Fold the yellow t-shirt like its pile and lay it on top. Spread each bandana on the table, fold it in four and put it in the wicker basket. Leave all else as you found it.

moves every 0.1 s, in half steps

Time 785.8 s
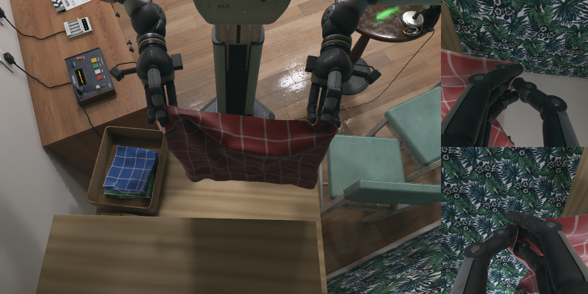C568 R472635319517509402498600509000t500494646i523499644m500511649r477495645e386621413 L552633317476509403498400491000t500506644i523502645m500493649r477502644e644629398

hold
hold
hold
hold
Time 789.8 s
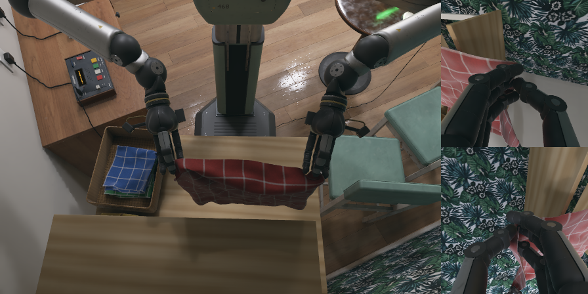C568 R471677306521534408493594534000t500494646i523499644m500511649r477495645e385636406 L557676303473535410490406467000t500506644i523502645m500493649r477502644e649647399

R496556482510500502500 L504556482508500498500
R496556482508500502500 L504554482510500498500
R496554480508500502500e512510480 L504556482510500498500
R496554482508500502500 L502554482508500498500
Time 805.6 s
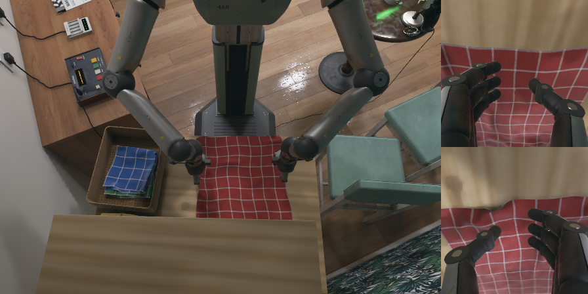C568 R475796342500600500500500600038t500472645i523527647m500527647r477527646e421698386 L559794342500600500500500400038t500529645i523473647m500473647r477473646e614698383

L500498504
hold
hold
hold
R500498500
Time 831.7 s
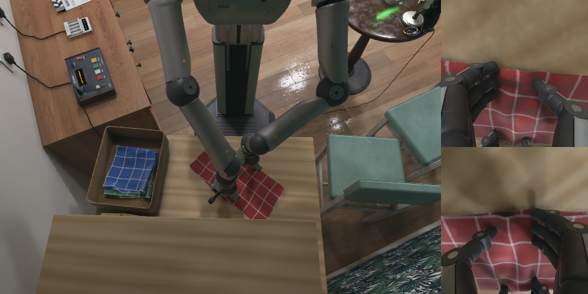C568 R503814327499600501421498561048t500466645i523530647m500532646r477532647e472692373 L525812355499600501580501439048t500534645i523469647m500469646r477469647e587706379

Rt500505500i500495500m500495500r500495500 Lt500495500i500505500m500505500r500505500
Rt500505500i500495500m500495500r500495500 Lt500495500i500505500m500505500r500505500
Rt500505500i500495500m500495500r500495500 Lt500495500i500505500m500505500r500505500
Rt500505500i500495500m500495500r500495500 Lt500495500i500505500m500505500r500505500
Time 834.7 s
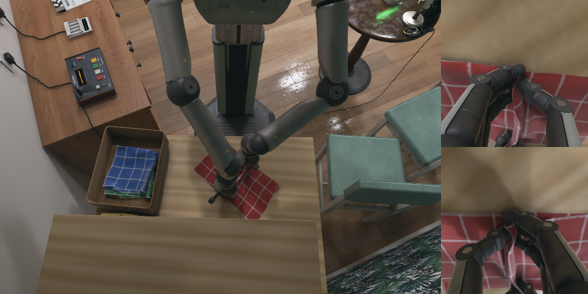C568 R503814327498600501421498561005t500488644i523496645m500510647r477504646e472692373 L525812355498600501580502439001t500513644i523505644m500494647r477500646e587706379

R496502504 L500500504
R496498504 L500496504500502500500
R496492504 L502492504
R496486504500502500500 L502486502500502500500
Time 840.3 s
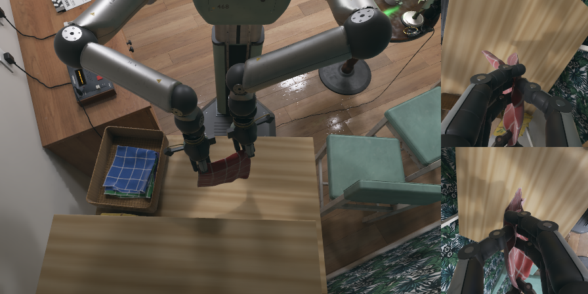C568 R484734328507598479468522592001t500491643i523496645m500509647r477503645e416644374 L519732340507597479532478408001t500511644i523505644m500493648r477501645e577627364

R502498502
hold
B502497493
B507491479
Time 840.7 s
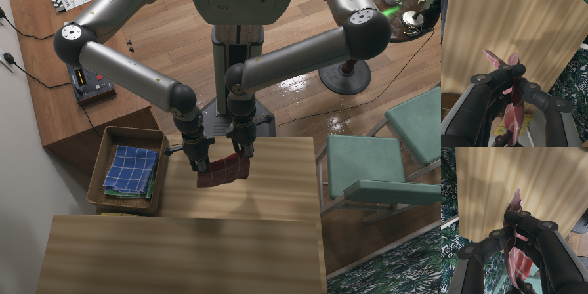C568 R482734328506598479470522593001t500491643i523496645m500509647r477503645e415644375 L517732339507597479531478407001t500511644i523505644m500493648r477501645e576627363

B512485463
R490502498500500498500 B516480450
B519475440
B521471434
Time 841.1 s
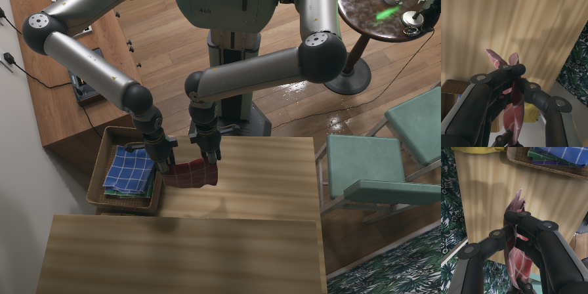C568 R455734328504598478483522596001t500491643i523496645m500509647r477503645e394644384 L491732334504598478518478404001t500511644i523505644m500493648r477501645e552627350

B521471432
B520472433
B518474438
B515479449
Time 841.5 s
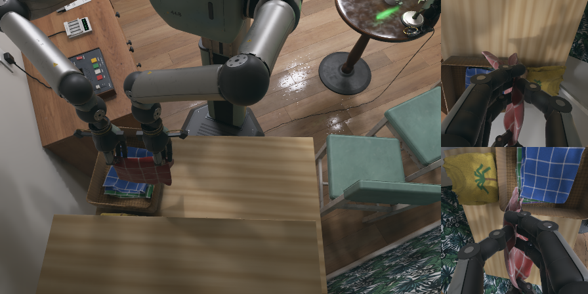C568 R411734337499597478505522597001t500491643i523496645m500509647r477503645e367644403 L447732335499597478496478403001t500511644i523505644m500493648r477501645e515627337

B512484461
B508490475
hold
hold
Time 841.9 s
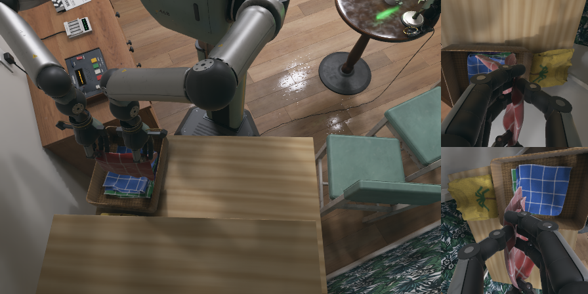C568 R399734341498597478511522597001t500491643i523496645m500509647r477503645e357644412 L435732337498597478490478403000t500511644i523505644m500493648r477501645e500627334

hold
hold
hold
hold
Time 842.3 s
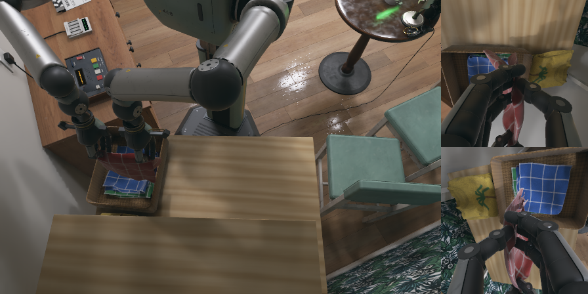C568 R400734341498598478510522597001t500491643i523496645m500509647r477503645e358644412 L437732337498597478490478403000t500511644i523505644m500493648r477501645e500627334

hold
hold
hold
hold
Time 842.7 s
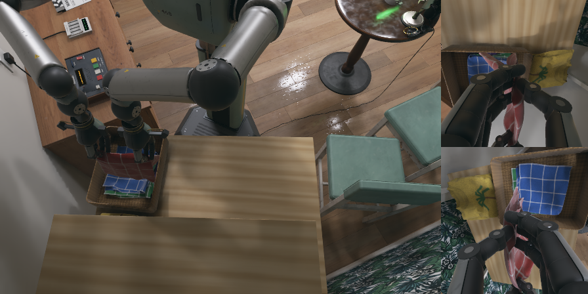C568 R400734341498598478510522597001t500491643i523496645m500509647r477503645e357644412 L436732337498597478490478403000t500511644i523505644m500493648r477501645e500627334

L503498501
hold
hold
hold
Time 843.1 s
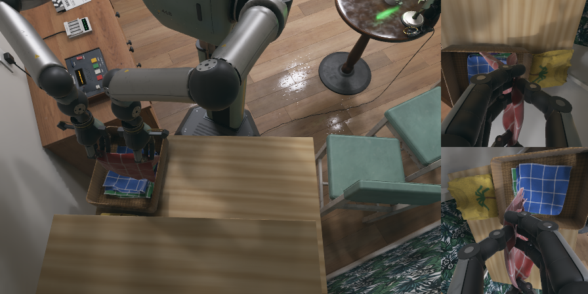C568 R400734341498598478510522597001t500491643i523496645m500509647r477503645e357644412 L436732337498597478490478403000t500511644i523505644m500493648r477501645e500627334

hold
hold
hold
hold
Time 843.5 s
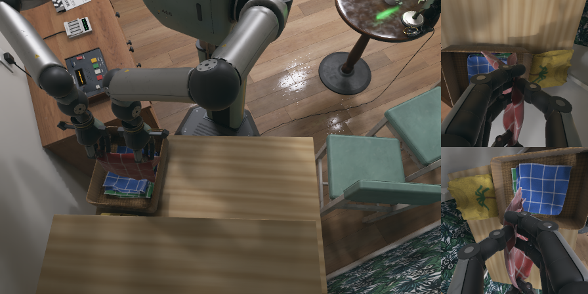C568 R400734341498598478510522597001t500491643i523496645m500509647r477503645e357644412 L436732337498597478490478403000t500511644i523505644m500493648r477501645e500627334

hold
hold
hold
hold
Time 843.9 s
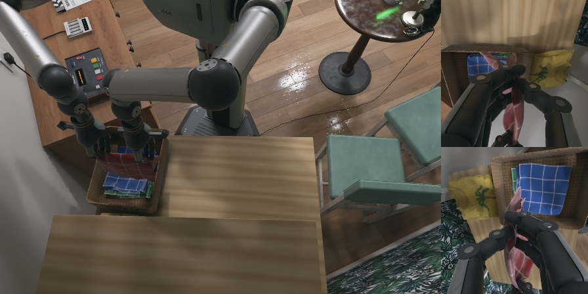C568 R400734341498598478510522597001t500491643i523496645m500509647r477503645e357644412 L436732337498597478490478403000t500511644i523505644m500493648r477501645e500627334

hold
hold
hold
hold
hold
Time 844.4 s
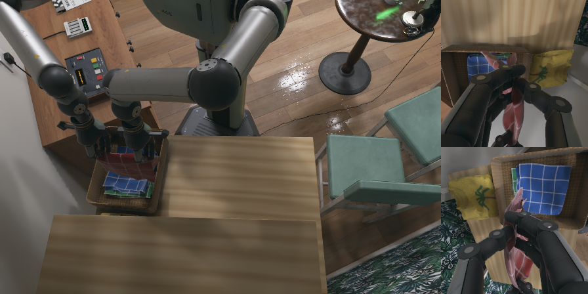C568 R400734341498598478510522597001t500491643i523496645m500509647r477503645e357644412 L436732337498597478490478403000t500511644i523505644m500493648r477501645e500627334

hold
hold
hold
R498498501 L498498501
R494498501 L494498501
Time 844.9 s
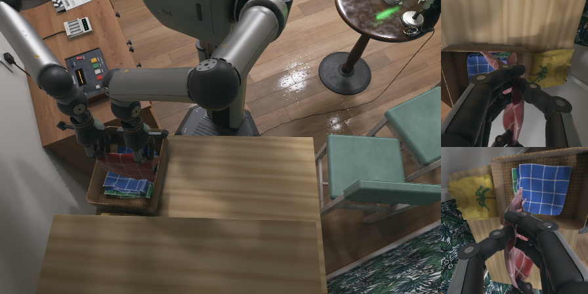C568 R400734341498598478510522597001t500491643i523496645m500509647r477503645e357644412 L436732337498597478490478403000t500511644i523505644m500493648r477501645e499627334

R489498501 L491498500
R487498502 L489500501
R485498501 L487500500
R485498501503500501500 L484498499502502499500
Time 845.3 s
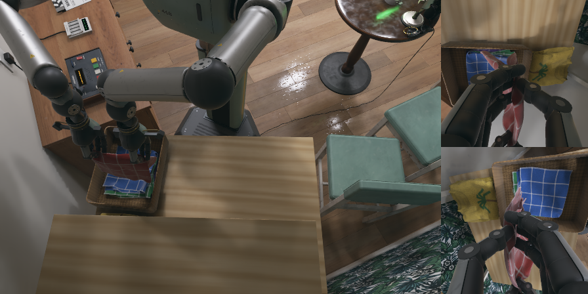C568 R396734340498598478511522597001t500491643i523496645m500509647r477503645e356644414 L432732337498598478490478403000t500511644i523505644m500493648r477501645e497628335

R482500500 L484498499
R481500498 L481500498
R479500499500502500500 L479502499501500502500
R478498500502502499500 L479500497503500501500
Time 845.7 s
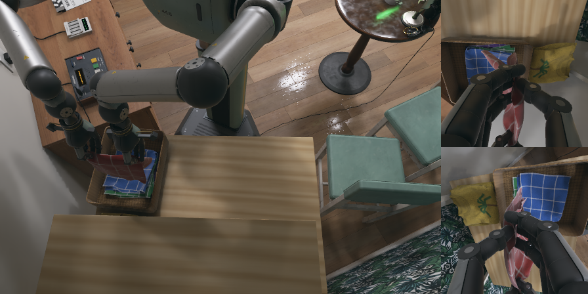C568 R392734340497598479511521597001t500491643i523496645m500509647r477503645e355644415 L428733336498598479489479403000t500511644i523505644m500493648r477501645e493629337

R477500498 L478500495
R478500495 L479502494
R478502495503502501500 L479502494501502502500
R479502494 L481502494503502501500
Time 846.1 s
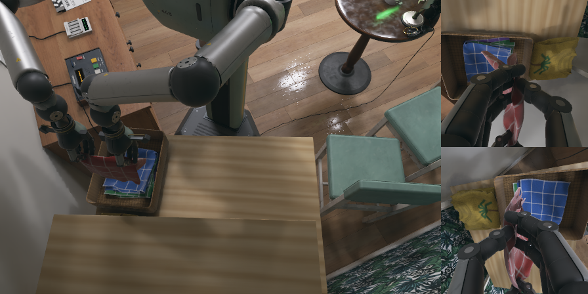C568 R385735339498598481512519597001t500491643i523496645m500509647r477503645e355645416 L422733335497598481488481403000t500511644i523505644m500493648r477501645e490630338

R483504493 L485504492
R486504494502500499500 L487506491502500499500
R489504492 L489506492
R496506491503502501500 L495508489503502501500
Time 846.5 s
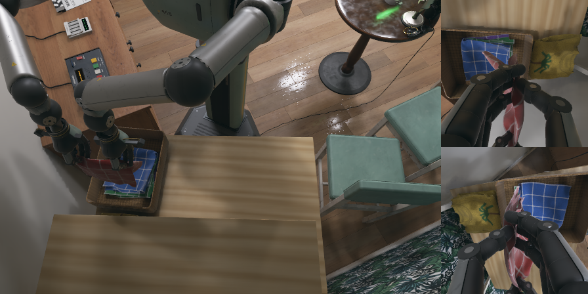C568 R382737337498598483512518598001t500491643i523496645m500509647r477503645e355645415 L418735332498598482488482402000t500511644i523505644m500493648r477501645e487632340

R499514489 L498514487
R501520488503500501500 L502520486503500501500
R500526487 L503526488
R499530485 L502530486
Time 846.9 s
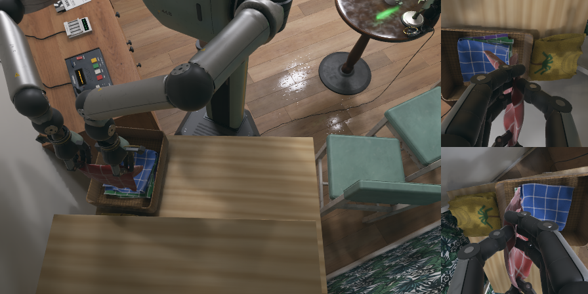C568 R382741334498599485512516598001t500491643i523496645m500509647r477503645e358648411 L418740330498599484488484402000t500511644i523505644m500493648r477501645e486636339

R499532485502500499500 L500532487502500499500
R501530484 L502532486
R500526482 L503528483503500501500
R501522479501500502500 L502524481
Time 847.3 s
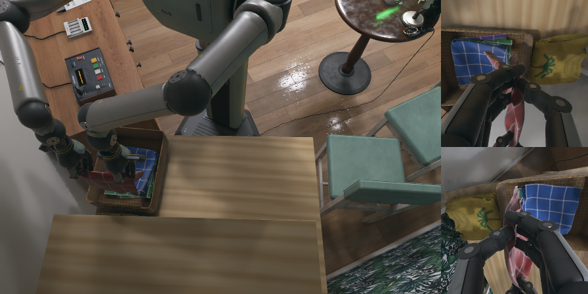C568 R381749330498599486512514598001t500491643i523496645m500509647r477503646e361652407 L417748325498599486487486402000t500511644i523505644m500493648r477501645e485641339

R501520479 L501520479
R500520478 L502520477
R498518477 L499518476
R498518477 L499518476
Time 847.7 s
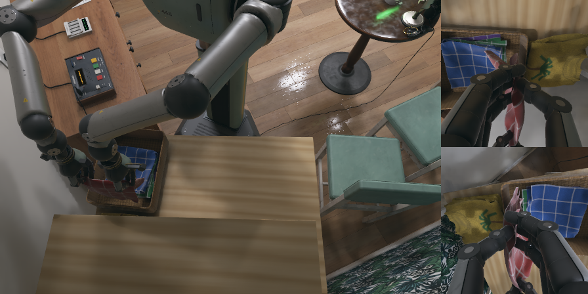C568 R380754324498599486512514598001t500491643i523496645m500509647r477503645e365654402 L416752320498599487487486402000t500511644i523505644m500493648r477501645e484645339

R499520476 L500520478
R499520476 L502522477498500501500
R499522476498500501500 L502522477
R498524479496500500500 L500524478498500501500
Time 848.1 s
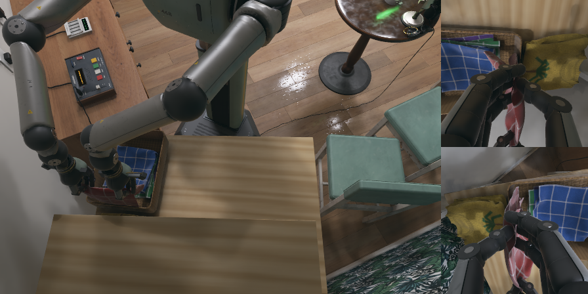C568 R380760319498599486512514598001t500491643i523496645m500509647r477503645e370658398 L416758314498599486488486402000t500511644i523505644m500493648r477501645e482650340

R500520487 L501520484496500502500
R501514497 L503516496e496526502
R503510512498502501500 L505512511497500499500e498520501
R505508524e486504516 L507508523
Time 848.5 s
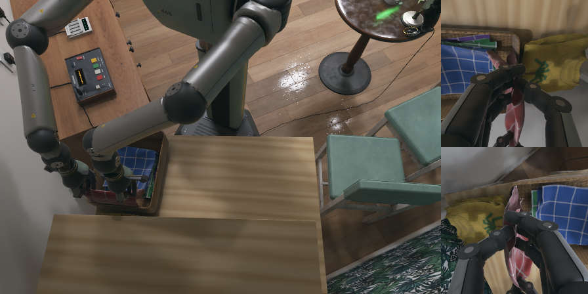C568 R380764319498599484513516598001t500491643i523496645m500509647r477503645e371660397 L416762314498599484487484402000t500511644i523505644m500493648r477501645e481654341

R507506537498500501500 L508504534498500501500
R506500539 L508502539
R508508545498500501500 L510508544498500501500
R507506541 L507506541
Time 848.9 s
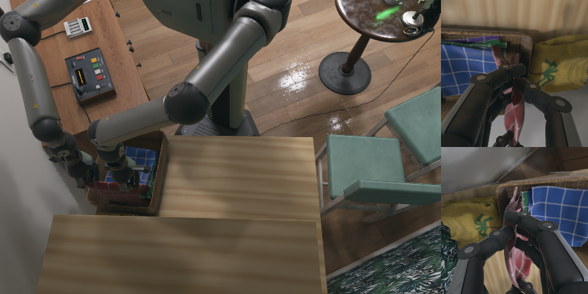C568 R381765327497598483513518598001t500491643i523496645m500509647r477503645e364660403 L417763322497598483487483402000t500511644i523505644m500493648r477501645e483653340

R507508537 L507508537
R507510532497500499500 L508510534498500501500
R506512530 L507512532
R506512530 L506512530497500499500
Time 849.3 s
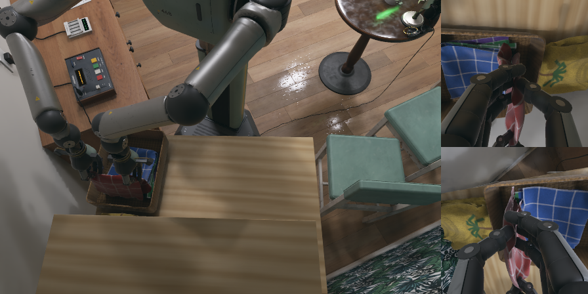C568 R382767334497598481513519597001t500491643i523496645m500509647r477503645e360661409 L418766330497598482488481403000t500511644i523505644m500493648r477501645e483655340

R506514530498500501500 L506514530
R506516530 L508516530498500501500
R506516530497500499500 L508516530498500501500
R507516528 L507518528498500501500
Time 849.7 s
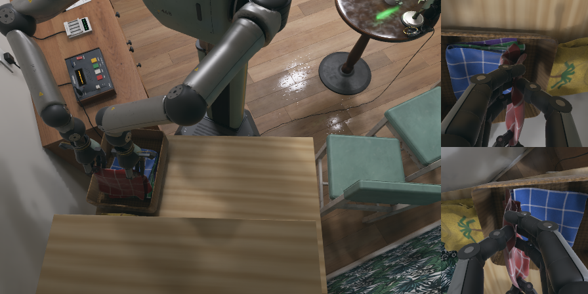C568 R383771341497598480513520597001t500491643i523496645m500509647r477503645e357663414 L419770336497598480488480403000t500511644i523505644m500493648r477501645e481657341

R504518527498500501500 L507518528498500501500
R504518527 L507518528
R507518528 L506518526498500501500
R506520526498500501500 L508520525
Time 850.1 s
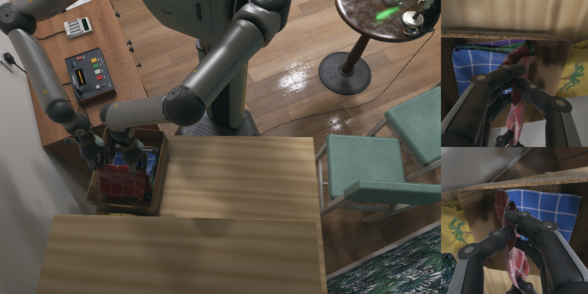C568 R383776346497598479513521597001t500491643i523496645m500509647r477503645e355666417 L419774342497598479488479403000t500511644i523505644m500493648r477501645e480660342

R505520524 L506520526e496526506
R505522524 L506522526e500536504
R505522524 L507522523e498530505
R505522524497500499500 L507522523498500501500e494524510
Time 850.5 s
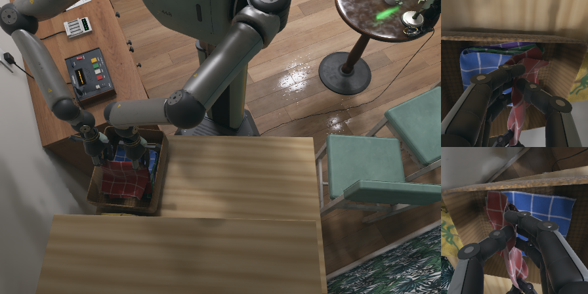C568 R384781351497598478512522597001t500491643i523496645m500509647r477503645e353669420 L420779347497598479488478403000t500511644i523505644m500493648r477501645e480666343

R505520524 L505520524
R506522526 L505522524
R505522524 L505522524
R505522524 L506522526
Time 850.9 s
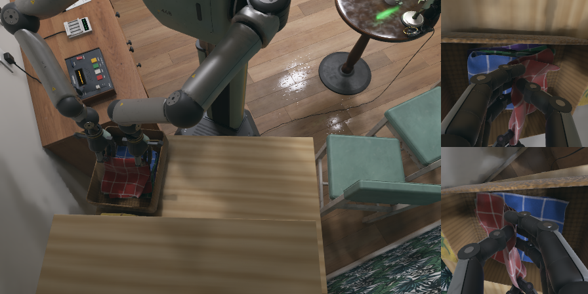C568 R385786357497597478512523597001t500491643i523496645m500509647r477503645e352671424 L421785352497598478488478403000t500511644i523505644m500493648r477501645e479670345

R505522524 L505522524e498530510
R504520522 L506520522e503540510
R506520522 L506520522
R505518520 L506520522
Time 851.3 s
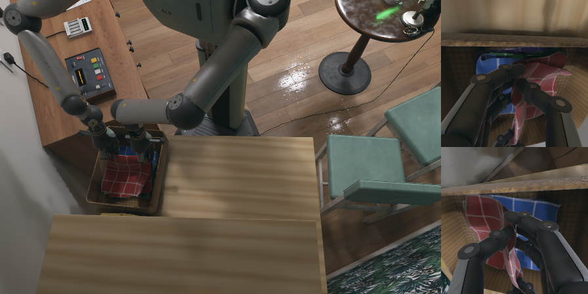C568 R385791361497597478512523597001t500491643i523496645m500509647r477502645e352674426 L421790357497598478488478403000t500511644i523505644m500493648r477501645e479677347

R503518521 L506518522
R505518520 L505516520
R505516520 L504516518
R504512518 L504514518e500522509
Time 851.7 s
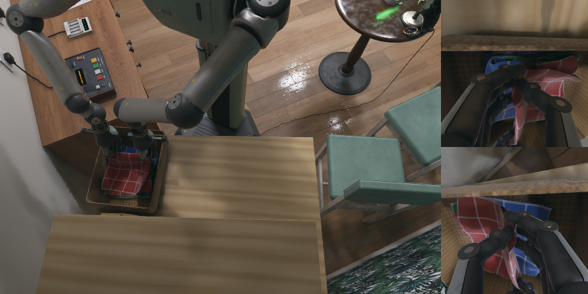C568 R386795366497597478512523597001t500491643i523496645m500509647r477502645e352676428 L422794361497597478488478403001t500511644i523505644m500493648r477501645e478680349

R503512516e500502500 L504512518e504528509
R503512516 L505512515e504526509
R504508513 L505510515
R504508513 L505508515
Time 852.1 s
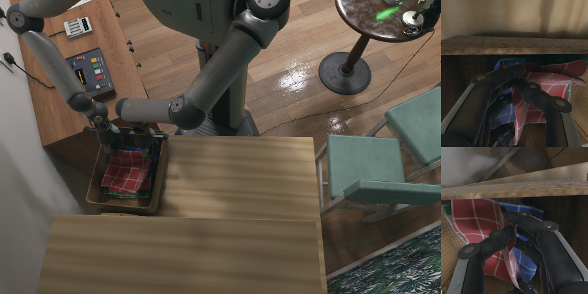C568 R386798369497597477512523597001t500491643i523496645m500509647r477502645e351677429 L422797364497598478488478403001t500511644i523505644m500493648r477501645e479685351

R504508513 L504506513
R503506512 L503506512
R503504510 L503506510
R503504510 L504504509
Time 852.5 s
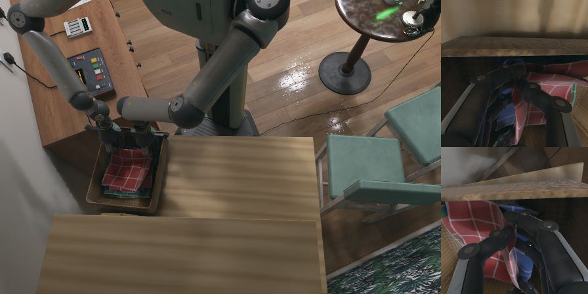C568 R387800371497597477512523597001t500491643i523496645m500509647r477502645e351678430 L423798366497597478488478403001t500511644i523505644m500493648r477501645e478686352

R503504507 L503502507
R503502507 L503502507
hold
hold
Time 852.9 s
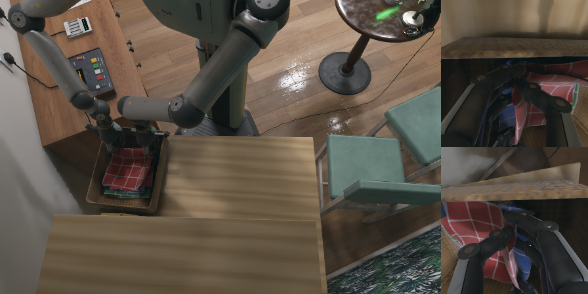C568 R387801372497597478512523597001t500491643i523496645m500509647r477502645e351678431 L423799368497598478488478403001t500511644i523505644m500493648r477501645e478687353

hold
hold
hold
L504498498
hold
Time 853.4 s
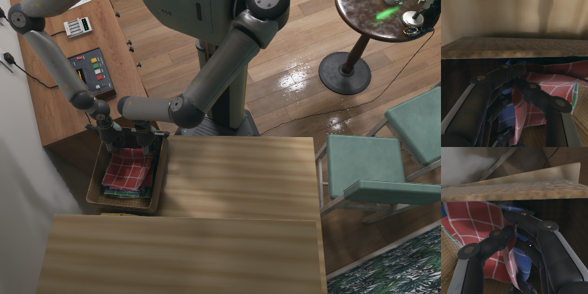C568 R387800372497597478512523597001t500491643i523496645m500509647r477502645e351678431 L423799367497597478488478403001t500511644i523505644m500493648r477501645e478687353

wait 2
Rt500504498i500502500m500494497r500499499 L504498503t500494497i500497501m500506497r500499500
R502498504502500499500t500494500i500514502m500504499r500510501 Lt500504500i500485503m500495499r500488502
R502496504504500500500t500483502i500526503m500515500r500517501 L504498503502500499500t500515501i500473503m500485499r500481501
R502494504t500480502i500530502m500517500r500522501 L502496504504500500500t500519501i500477502m500481499r500478501
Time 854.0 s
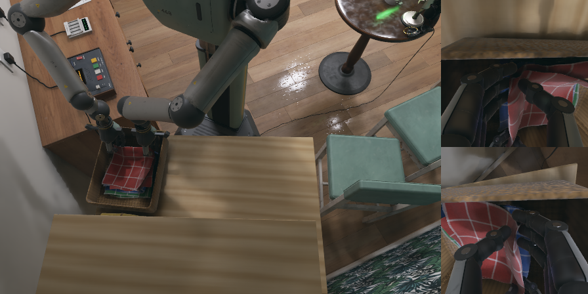C568 R387800373497598479512521597008t500487643i523506646m500513647r477509646e351678431 L423799368497598479488478403007t500514644i523494646m500489647r477493646e478687353

R503494501504500500500t500483502m500516500r500519501 L502494504504500500500i500478501m500483500r500482500
R503494501504500500500t500490501 L504492503504500500500r500486500
R503492501504500500500r500506500 L504492503506500499500r500492500
R504490503506500499500t500498500m500501500 L503492501506500499500
